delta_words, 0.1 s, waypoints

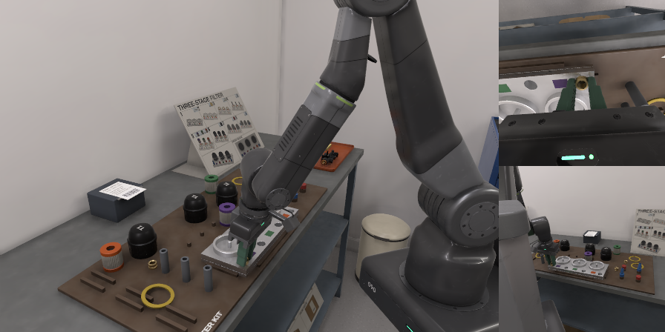R -11 494 657, -16 98 9, -49 0 -87, 19. Base. Camera 543, 0 38 92, 100 0 0

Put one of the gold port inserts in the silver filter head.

R left 3 down 4 away 2 tipnear 5 tipright 9 close 9 B501500500
